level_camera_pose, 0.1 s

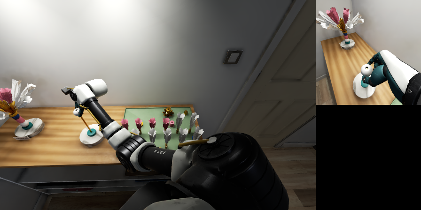R -411 513 448, -39 86 -32, -62 1 79, 23, tips 15 20 124, 15 71 125, 7 44 64, -10 41 58, -21 41 53. Base. Head -46 46. Camera 1551, 0 72 70, 100 0 0
R397628362461586468438501579023t500500500i500500500m500500500r500500500l500500500 B500500500 E500500

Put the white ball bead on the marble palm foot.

R397637362461586468438501579007t500507499i501493499l501500500 E501500
